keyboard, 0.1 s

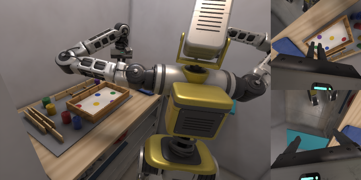R 412 280 753, 0 100 0, -100 0 10, 110. L -58 313 738, 0 100 0, -98 0 -19, 12. Base. Camera 582, 4 51 86, 100 -7 0

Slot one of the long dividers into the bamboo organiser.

L> a3 f1 s1
